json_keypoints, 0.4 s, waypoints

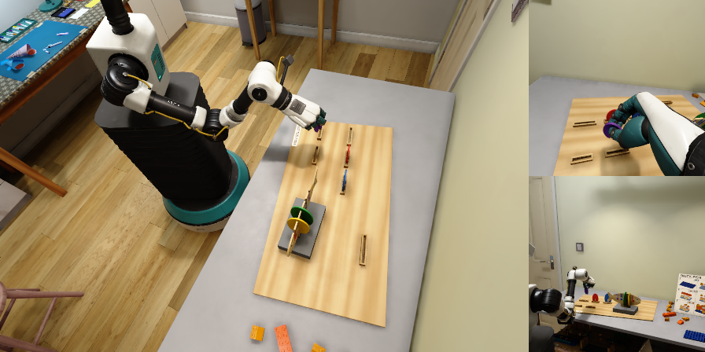R 676 -224 176, 37 32 -87, 78 -62 10, 0, tips 16 38 124, 24 52 124, 6 52 125, -10 42 57, -22 41 51. Base. Camera 642 -863 864, -15 52 -84, 99 7 -14
{"arm": {"points": [631.0, -262.3, 280.8, 667.8, -217.4, 175.3, 683.4, -229.8, 177.4], "thumb": [15.6, 38.1, 123.8], "index": [23.7, 52.3, 124.4], "middle": [6.3, 51.6, 125.1], "ring": [-10.2, 41.6, 56.8], "little": [-21.6, 40.7, 51.3]}, "base": [0.0, 0.0, 0.000]}

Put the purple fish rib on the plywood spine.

{"arm": {"points": [609.4, -297.4, 312.6, 660.7, -270.2, 207.1, 671.8, -286.6, 210.1], "thumb": [17.1, 55.7, 116.9], "index": [21.3, 45.7, 121.5], "middle": [5.3, 41.6, 119.6], "ring": [-10.5, 41.5, 56.9], "little": [-21.0, 40.5, 51.4]}}
